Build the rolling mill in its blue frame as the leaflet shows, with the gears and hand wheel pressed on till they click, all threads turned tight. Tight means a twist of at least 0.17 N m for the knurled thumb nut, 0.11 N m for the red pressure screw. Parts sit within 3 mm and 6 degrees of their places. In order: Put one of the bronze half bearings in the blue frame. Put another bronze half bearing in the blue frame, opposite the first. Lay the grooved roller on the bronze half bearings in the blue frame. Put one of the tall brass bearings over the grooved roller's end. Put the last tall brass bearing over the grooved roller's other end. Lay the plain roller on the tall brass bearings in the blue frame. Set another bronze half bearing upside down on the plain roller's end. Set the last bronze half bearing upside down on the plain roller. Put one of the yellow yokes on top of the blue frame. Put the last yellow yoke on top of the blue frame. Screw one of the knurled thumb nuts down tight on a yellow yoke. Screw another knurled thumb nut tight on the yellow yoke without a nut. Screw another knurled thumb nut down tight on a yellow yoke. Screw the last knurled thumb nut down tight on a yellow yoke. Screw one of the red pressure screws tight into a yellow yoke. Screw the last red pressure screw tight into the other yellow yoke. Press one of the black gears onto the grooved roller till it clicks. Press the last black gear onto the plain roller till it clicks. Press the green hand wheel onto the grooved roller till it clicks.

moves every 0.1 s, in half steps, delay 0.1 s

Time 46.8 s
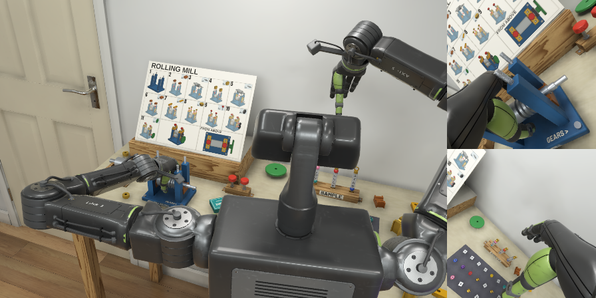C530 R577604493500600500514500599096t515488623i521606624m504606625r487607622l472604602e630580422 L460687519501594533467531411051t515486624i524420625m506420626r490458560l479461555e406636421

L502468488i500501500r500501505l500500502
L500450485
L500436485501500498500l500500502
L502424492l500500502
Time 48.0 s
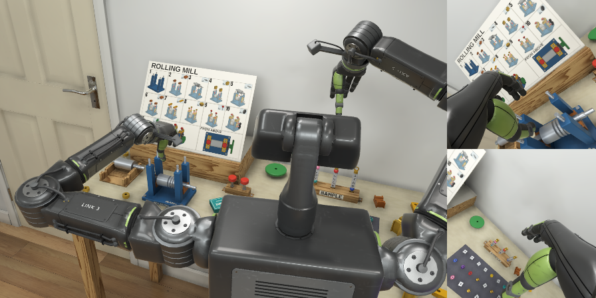C530 R577604493500600500514500599096t515488623i521606624m504606625r487607622l472604602e630580422 L460656517502594533467532411050t515486624i524421625m506421626r490460566l479461560e405632420

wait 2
L501498496
R501500496499500502500
R495502496500500508500
R485506495497500516500
R477508493495502524500e508508502
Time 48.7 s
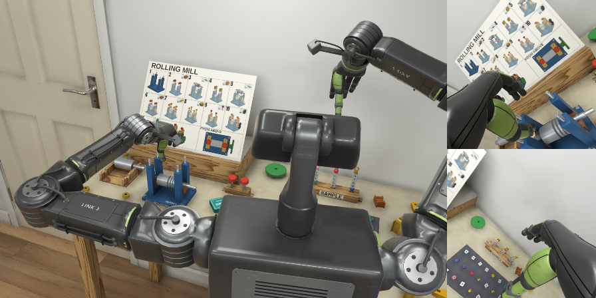C530 R577604493498600499514501599096t515488623i521606624m504606625r487607622l472604602e631581422 L460656517502594533467532411050t515486624i524421625m506421626r490460566l479461560e405633420

R469510491493502531500e510508501
R460510488490504541500e514514502
R452508486487506550500e518518503
R446502484483508557500e520522504
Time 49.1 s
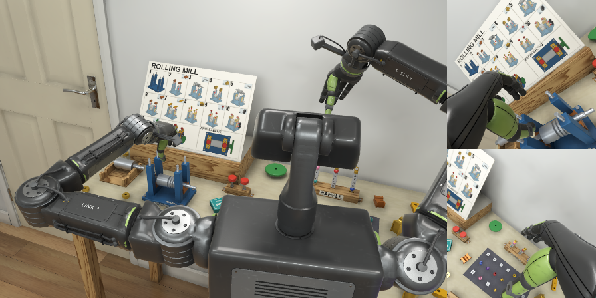C530 R569607492476597494515510598096t515488623i521606624m504606625r487607622l472604602e633583423 L460656517502594533467532411050t515486624i524421625m506421626r490460566l479461560e405633420

R442494478479510565500e524524505
R440484476472514571500e526528504
R445470475464518577500e527530502
R451458477457520581500e529534502
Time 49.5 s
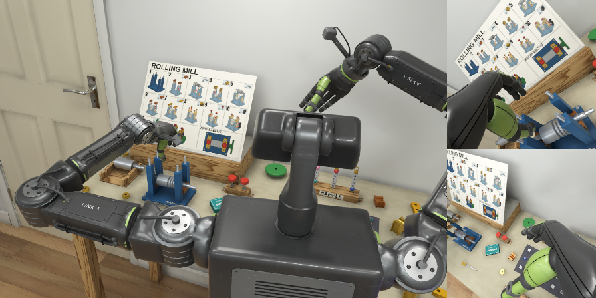C530 R554605487434573483513533594096t515488623i521606624m504606625r487607622l472604602e638588423 L460656517502594533467532411050t515486624i524421625m506421626r490460566l479461560e405632420

R460444480449524587500e529536500
R474432488440526590500e532538499
R492424498430526594500e532540497
R512420508423526596500
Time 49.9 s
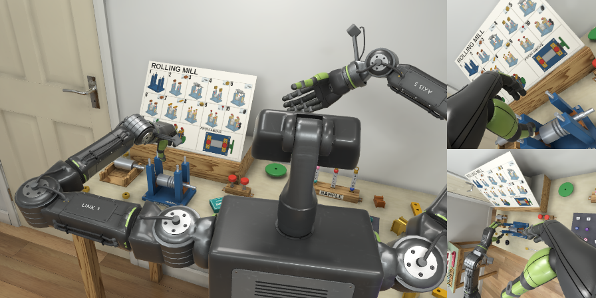C530 R544592483403513481495569572096t515488623i521606624m504606625r487607622l472604602e644595423 L460656517502594533467532411050t515486624i524421625m506421626r490460566l479461560e405633420

R535424521415528596500
R556430536406526597500
R575446548402522598500e529544486
R593470559397520599500e529542481
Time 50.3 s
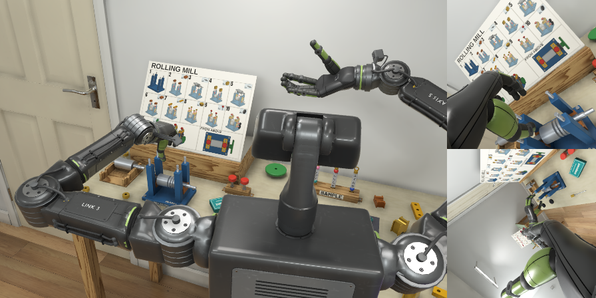C530 R550573490419444516449582526096t515488623i521606624m504606625r487607622l472604602e651605422 L460656517502594533467532411050t515486624i524421625m506421626r490460566l479461560e405632420

R604496563393518599500e529544479
R610522564390514601500e530546478
R611550560390514601500
R606578551392514601500
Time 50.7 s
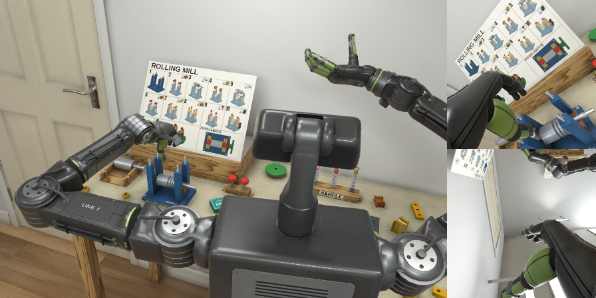C530 R573571506471442576405530487096t515488623i521606624m504606625r487607622l472604602e657614417 L460656517502594533467532411050t515486624i524421625m506421626r490460566l479461560e405633420

R598600536393514599500
R585618521395514598500
R570626504399516595500e519540470
R556632488400520589500
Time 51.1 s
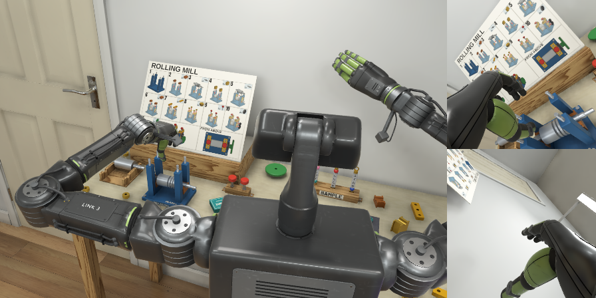C530 R595594516501509600412453505096t515488623i521606624m504606625r487607622l472604602e662621411 L460656517502594533467532411050t515486624i524421625m506421626r490460566l479461560e405632420

R547626476410524569500
R542610471426530545500
R539596468436530525500
R536586463443528516500
